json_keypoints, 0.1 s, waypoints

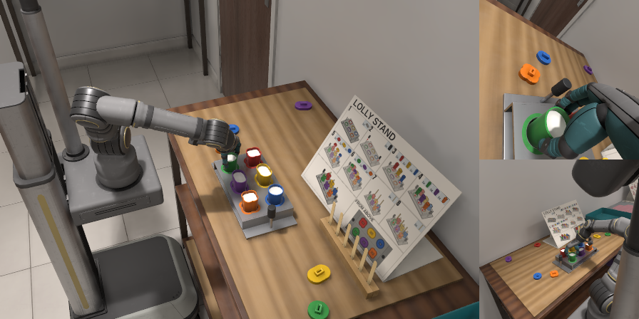R 381 -161 89, 0 2 -100, 71 70 2, 35, tips 12 14 104, 20 61 106, 6 61 105. Base. Camera 49 -1163 1046, 25 70 -67, 94 -34 0
{"arm": {"points": [380.6, -164.0, 209.4, 361.4, -180.8, 88.9, 400.5, -142.1, 89.9], "thumb": [12.3, 13.6, 104.3], "index": [20.2, 61.1, 105.6], "middle": [5.7, 61.4, 104.9]}, "base": [0.0, 0.0, 0.000]}

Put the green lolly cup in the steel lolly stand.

{"arm": {"points": [380.6, -163.7, 206.7, 366.8, -175.4, 86.4, 395.3, -147.3, 87.0], "thumb": [13.9, 29.0, 101.8], "index": [19.1, 54.1, 104.2], "middle": [5.5, 53.6, 102.3]}}
